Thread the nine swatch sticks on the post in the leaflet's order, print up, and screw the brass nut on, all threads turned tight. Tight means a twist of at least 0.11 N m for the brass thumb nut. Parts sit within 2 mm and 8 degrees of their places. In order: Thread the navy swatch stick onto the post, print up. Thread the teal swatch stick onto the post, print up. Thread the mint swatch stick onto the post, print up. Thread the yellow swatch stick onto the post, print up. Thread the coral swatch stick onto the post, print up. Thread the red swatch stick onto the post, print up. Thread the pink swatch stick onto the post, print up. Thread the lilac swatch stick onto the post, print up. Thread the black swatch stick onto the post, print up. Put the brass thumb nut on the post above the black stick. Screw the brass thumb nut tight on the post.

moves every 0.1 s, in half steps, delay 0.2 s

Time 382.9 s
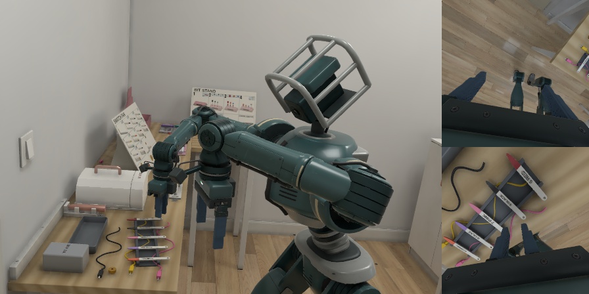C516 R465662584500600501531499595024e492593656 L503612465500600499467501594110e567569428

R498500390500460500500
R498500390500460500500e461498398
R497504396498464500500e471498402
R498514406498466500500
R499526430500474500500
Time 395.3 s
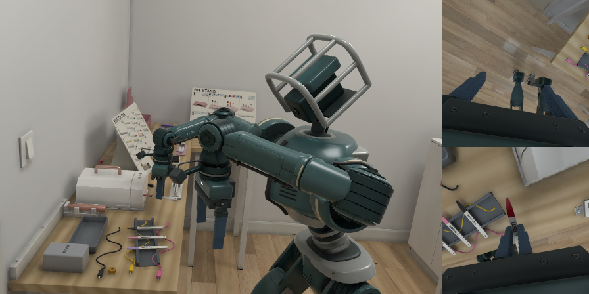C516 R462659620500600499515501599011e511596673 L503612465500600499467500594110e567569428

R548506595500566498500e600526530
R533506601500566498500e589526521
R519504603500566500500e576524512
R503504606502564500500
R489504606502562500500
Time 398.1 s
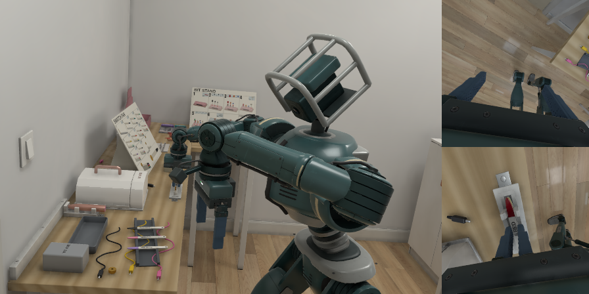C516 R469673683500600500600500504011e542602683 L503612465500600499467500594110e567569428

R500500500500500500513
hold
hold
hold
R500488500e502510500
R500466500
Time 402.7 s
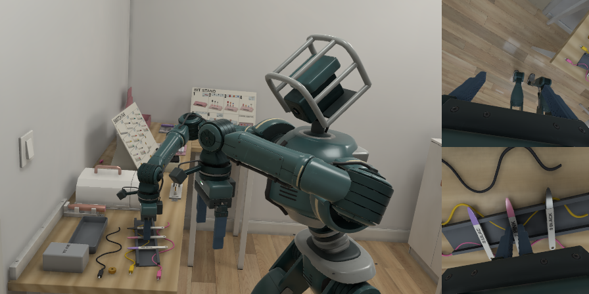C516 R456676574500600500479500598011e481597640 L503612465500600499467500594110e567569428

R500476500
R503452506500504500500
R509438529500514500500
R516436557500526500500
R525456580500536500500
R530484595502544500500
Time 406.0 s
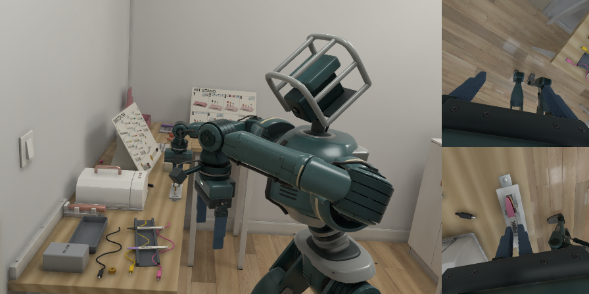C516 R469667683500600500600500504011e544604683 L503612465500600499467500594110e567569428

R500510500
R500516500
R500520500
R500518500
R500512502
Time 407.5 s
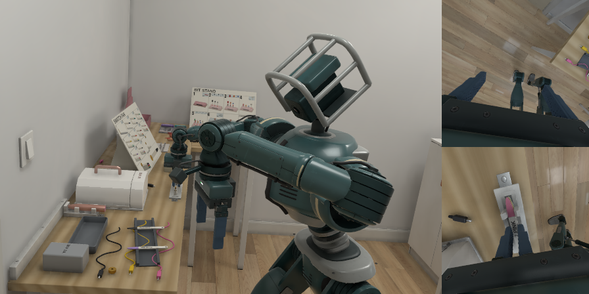C516 R468672683500600500600500504011e543603683 L503612465500600499467500594110e567569428

hold
hold
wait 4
R500502500500502500513
hold
hold
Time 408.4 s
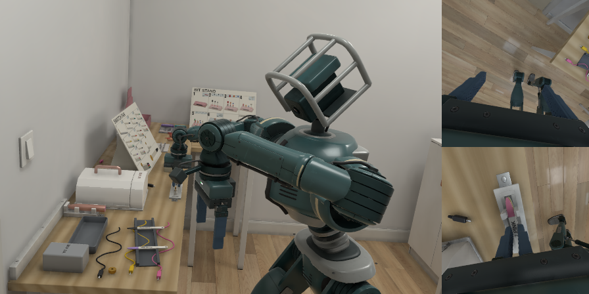C516 R469672683500600500600500504011e543603683 L503612465500600499467500594110e567569428

hold
R500494500
R500474500
R499456490500496500500
R498454460500484500500e500506500
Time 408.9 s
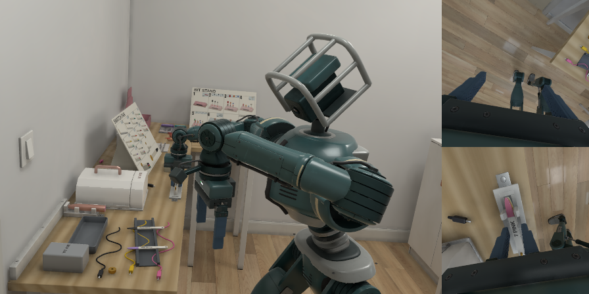C516 R469672683500600500600500503024e543603683 L503612465500600499467500594110e567569428

R496462428500470498500e492504499
R494478406500462498500e480494498
R493494396500458500500e474490497
R493502394500458500500e463492494
R492500392498458500500e453488491
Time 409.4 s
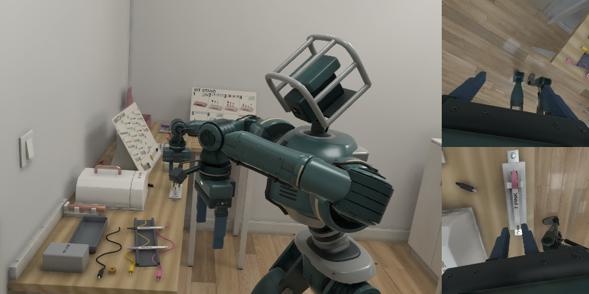C516 R467662669500600500597500523024e541603683 L503612465500600499467500594110e567569428

R492500392498458500500e448486487
R494500392500458500500e440484484
R493500394500458500500
R493500394498458500500
R495500394498456500500
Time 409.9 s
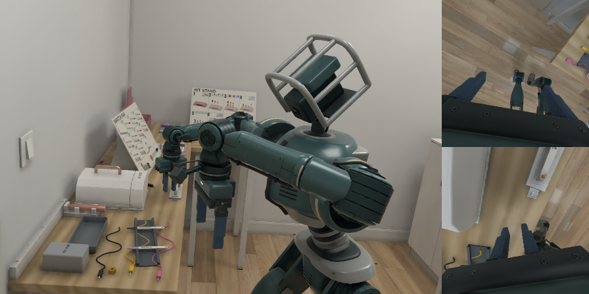C516 R465662639500600501580500560024e528600680 L503612465500600499467500594110e567569428

R494498392500456500500
R493500394500458500500
R492500392498458500500e421480440
R494500392498458500500e425476434
R495498394500458500500
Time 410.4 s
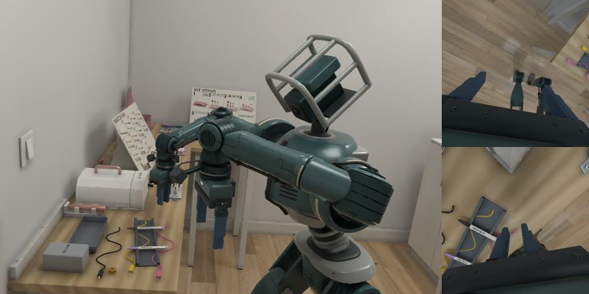C516 R463662613500600501553500585024e507595670 L503612465500600499467501594110e567569428

R493498396500458500500
R495500394498458500500
R494500392498458500500
R495502396500458500500
R496512406500462500500
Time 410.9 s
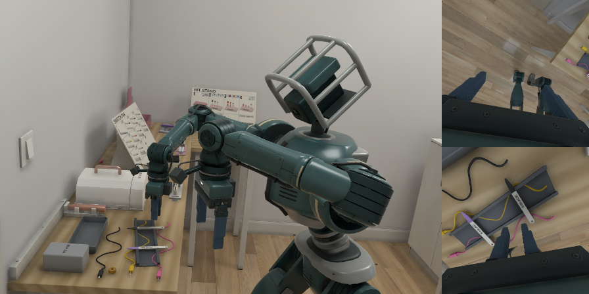C516 R461662583500600500515500599024e487590649 L503612465500600499467500594110e567569428

R496522422500470500500
R497532456498482500500
R498536484
R498522498
hold
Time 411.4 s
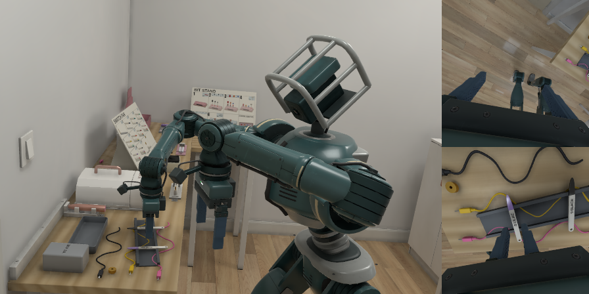C516 R460666558500600500480500598024e477592629 L503612465500600499467500594110e567569428

R500500502
hold
R500504500
R500520500e497502492
R500532502 Le500496500
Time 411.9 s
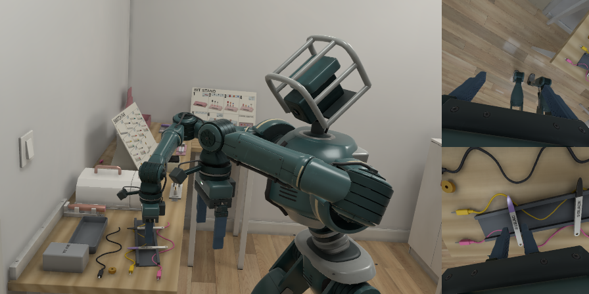C516 R459669558500600500480500598024e477594628 L503612465500600499467500594110e567569428

R500532502
R498524500
hold
hold
R502500500500500500476
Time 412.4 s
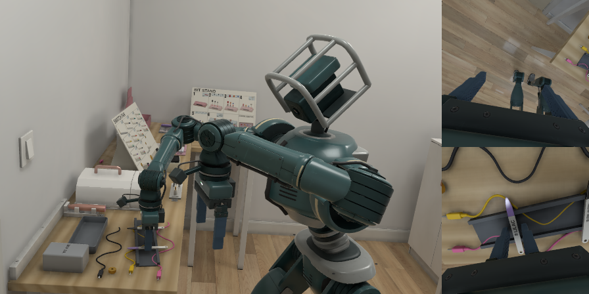C516 R459676558500600500480500598024e476597627 L503612465500600499467500594110e567569428

hold
hold
hold
hold
hold
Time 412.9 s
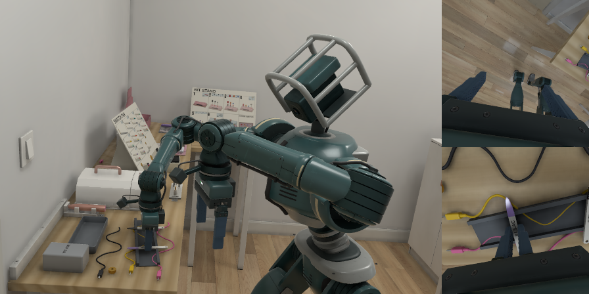C516 R459676558500600500480500598011e476597627 L503612465500600499467500594110e567569428

R500476502
R499452508500502500500e505470513
R501436532500512500500
R504436560500524500500
R505458586500534500500
R505486602502540498500
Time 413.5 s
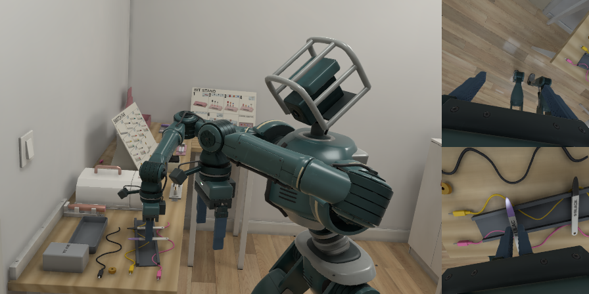C516 R460667561500600500484500599011e478592632 L503612465500600499467500594110e567570428

R505498606502542498500
R506500608502542500500e558506586
R506500608500544500500e565504582
R506500608500544500500
R508502608502542500500
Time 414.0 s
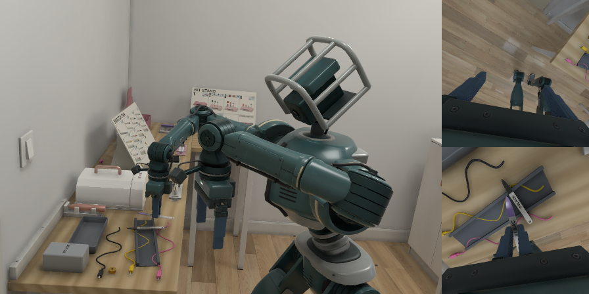C516 R462661588500600500520500598011e491591655 L503612465500600499467500594110e567569428

R506500608502542500500
R506500608500542500500
R505498606500542500500
R505498606502544500500
R508500608502544498500
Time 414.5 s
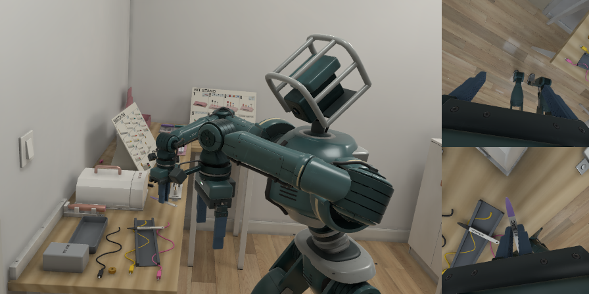C516 R464661618500600499558501581011e513596674 L503612465500600499467500594110e567569428

R508500608500542500500
R508500608500542500500e560520516
R506500608502544500500e554522512
R505500606502544500500
R508500608500542500500
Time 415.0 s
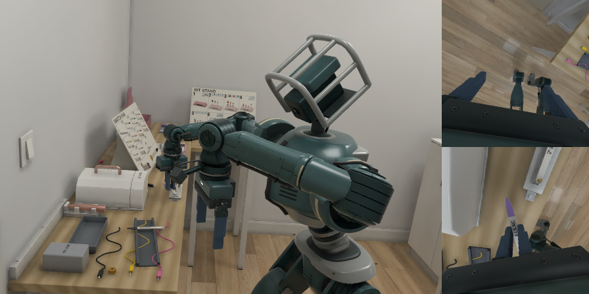C516 R466661647500600499586500551011e533601681 L503612465500600499467500594110e567569428

R507500606500540500500
R506504596502538500500
R505512580502532500500e512508501
R501524550500520500500
R500532518500508500500
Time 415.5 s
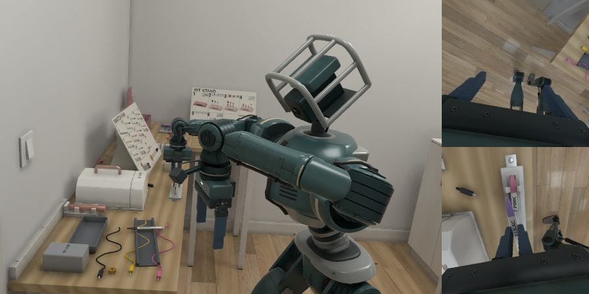C516 R468661676500600499599500513011e543603683 L503612465500600499467500594110e567569428

R500522502
hold
hold
hold
hold
